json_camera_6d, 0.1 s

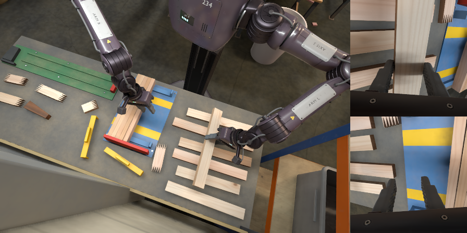R -118 -28 843, 29 46 84, -91 -14 39, 38. L 161 102 841, -57 15 80, -76 -46 -46, 46. Base. Camera 933, 6 -38 -92
{"right": {"position": [-0.118, -0.028, 0.843], "rotation": [-0.296, 0.876, -0.382, -0.909, -0.136, 0.393], "gripper": 0.038}, "left": {"position": [0.161, 0.102, 0.841], "rotation": [-0.306, 0.874, -0.378, -0.759, -0.463, -0.458], "gripper": 0.046}, "base": [0.000, 0.000, 0.000]}

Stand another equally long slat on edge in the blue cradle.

{"right": {"position": [-0.102, -0.018, 0.839], "rotation": [-0.296, 0.877, -0.379, -0.867, -0.080, 0.492], "gripper": 0.038}, "left": {"position": [0.113, 0.071, 0.849], "rotation": [-0.298, 0.876, -0.380, -0.678, -0.474, -0.561], "gripper": 0.036}, "base": [0.000, 0.000, 0.000]}
